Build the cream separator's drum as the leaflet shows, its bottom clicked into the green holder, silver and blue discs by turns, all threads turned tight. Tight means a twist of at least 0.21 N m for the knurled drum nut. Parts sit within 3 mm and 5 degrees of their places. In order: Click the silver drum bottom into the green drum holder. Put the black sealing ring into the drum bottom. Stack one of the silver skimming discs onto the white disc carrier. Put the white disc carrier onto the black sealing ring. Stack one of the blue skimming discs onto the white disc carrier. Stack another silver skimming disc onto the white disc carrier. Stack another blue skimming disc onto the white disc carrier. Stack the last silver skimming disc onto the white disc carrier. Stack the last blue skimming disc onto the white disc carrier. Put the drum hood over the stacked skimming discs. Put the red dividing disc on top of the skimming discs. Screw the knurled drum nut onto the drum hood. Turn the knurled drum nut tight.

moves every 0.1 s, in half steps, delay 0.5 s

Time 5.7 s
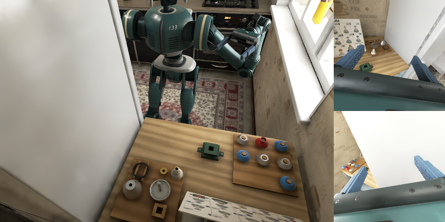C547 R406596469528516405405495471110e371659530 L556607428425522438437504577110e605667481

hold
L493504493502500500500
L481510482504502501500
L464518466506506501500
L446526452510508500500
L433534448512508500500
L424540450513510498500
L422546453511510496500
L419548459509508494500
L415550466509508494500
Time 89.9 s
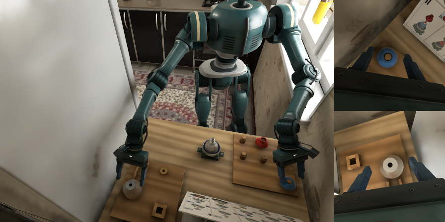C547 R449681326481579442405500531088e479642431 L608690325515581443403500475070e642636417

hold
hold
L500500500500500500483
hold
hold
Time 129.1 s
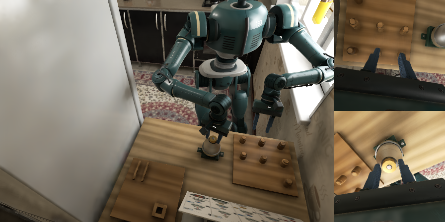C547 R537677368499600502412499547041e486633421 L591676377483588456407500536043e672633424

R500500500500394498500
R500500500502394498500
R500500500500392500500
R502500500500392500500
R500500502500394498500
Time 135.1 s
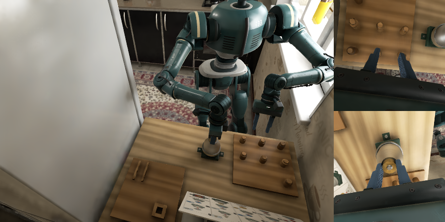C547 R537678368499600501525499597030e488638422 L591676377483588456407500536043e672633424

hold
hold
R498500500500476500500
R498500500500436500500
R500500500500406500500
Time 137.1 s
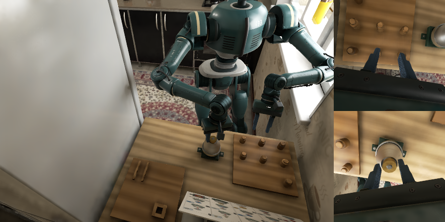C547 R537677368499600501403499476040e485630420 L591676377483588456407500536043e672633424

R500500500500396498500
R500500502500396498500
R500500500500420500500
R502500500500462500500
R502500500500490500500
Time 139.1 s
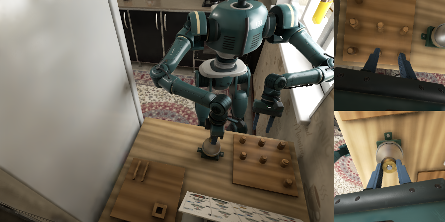C547 R537677368499600501482501402031e485627420 L591676377483588456407500536043e672633424

R498500502500596502500e504516502
R498500502500600502500
R498500502500602502500
R498500502500604502500
R500500502500602502500
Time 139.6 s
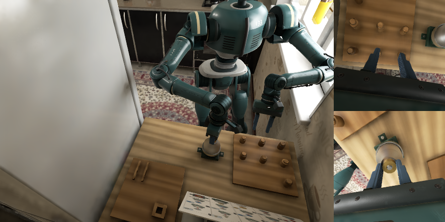C547 R537677368499600501444501417031e485628420 L591676377483588456407500536043e672633424

R500500502500602502500
R500500502500602502500
R500500502502604502500
R500500502502604502500
R500500502502604502500
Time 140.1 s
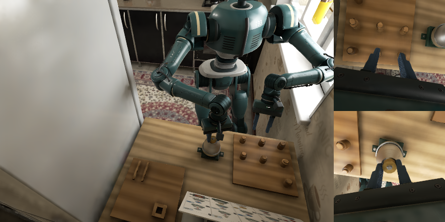C547 R537677368500600501400500497031e486631421 L591676377483588456407500536043e672633424

R502500502502580502500
R502500502502540502500
hold
R500500500500502500500
hold
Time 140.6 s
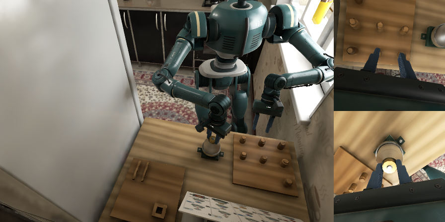C547 R537677368500600501440499580031e486634421 L591676377483588456407500536043e672633424

R498500500500514500500
R498500500500538500500
R500500500500554500500
R500500500500562500500
R500500500500550500500
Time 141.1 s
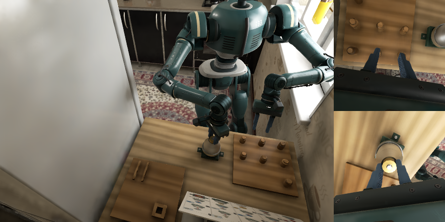C547 R537677368499600502464498593030e487635421 L591676377483588456407500536043e672633424

hold
hold
hold
R500500500500504500500
hold
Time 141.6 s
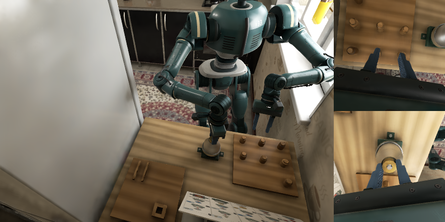C547 R537677368499600501497499600030e488637422 L591676377483588456407500536043e672633424

hold
R500500500500504500510
hold
hold
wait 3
R500490500
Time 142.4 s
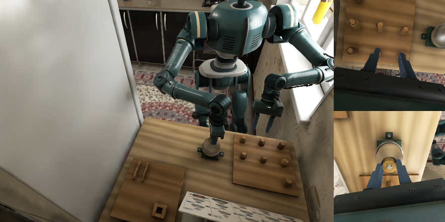C547 R537677368499600501507499600035e488637422 L591676377483588456407500536043e672633424

R500476500
R500458502498500500500
R502440508496500500500e484458493
R505432512488500499500e470444498
R509436519476500497500e461456510
R512444527470500494500
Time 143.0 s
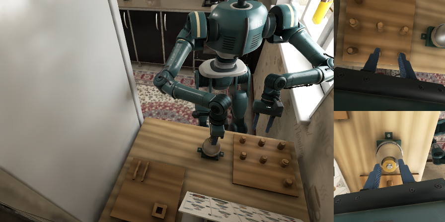C547 R537677368499600501508499600040e488637422 L591676377483588456407500536043e672633424

R514446529468500494500
R514448527468500494500
R513450525470500494500
R511458521476500495500
R507472514484500497500
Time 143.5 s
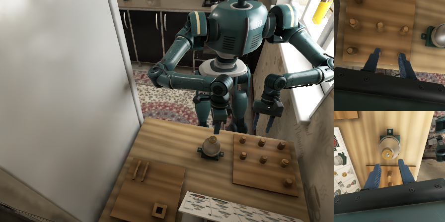C547 R538660371501599488508512599040e482627421 L591676377483588456407500536043e672633424

R504484508490500499500
hold
hold
hold
hold
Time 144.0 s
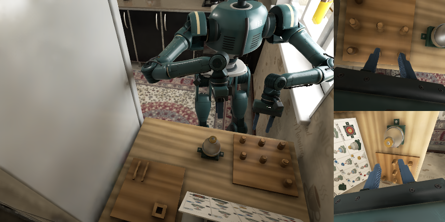C547 R542648378505592462509537592040e475625426 L591676377483588456407500536043e672633424

hold
hold
hold
hold
hold
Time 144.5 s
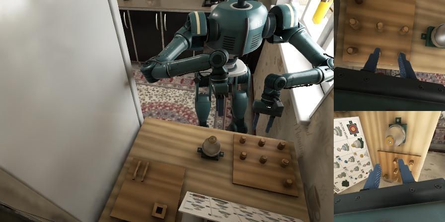C547 R542646378505591459510540591040e475624426 L591676377483588456407500536043e672633424

hold
hold
hold
hold
hold
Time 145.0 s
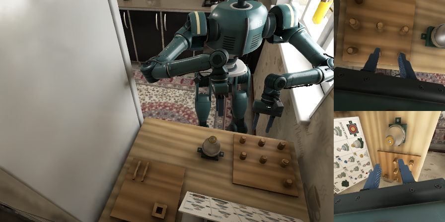C547 R542646378505591460509540591040e475624426 L591676377483588456407500536043e672633424

done
